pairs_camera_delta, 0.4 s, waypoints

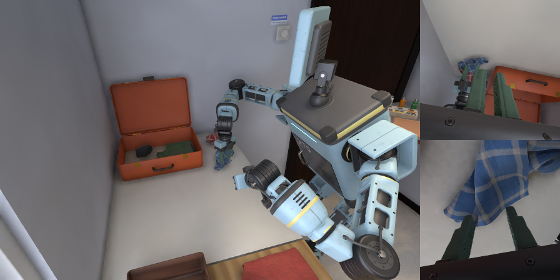R 80 97 1269, 3 86 51, 73 -36 58, 44. L 122 158 879, -16 27 95, -97 15 -20, 12. Base. Camera 773, -3 -86 -50

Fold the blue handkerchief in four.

R: position x=+0 y=+19 z=+11 rotation rx=-0.1 ry=-0.3 rz=-0.1 | L: position x=+0 y=+0 z=+0 | base forward=+0 left=+0 turn_left=+0.0
